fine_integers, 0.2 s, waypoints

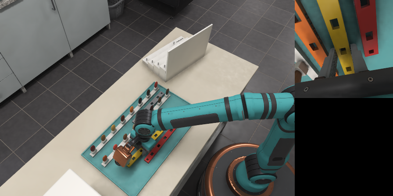R 504 444 22, -1 14 -99, -100 -7 0, 28. Base. Camera 150 753 1096, 42 -41 -81, -70 -72 0
50387,44445,2153,-22264,20776,1532,2782,0,0,0

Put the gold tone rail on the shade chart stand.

50438,44464,2120,-22251,20809,1523,1964,-3,20,0
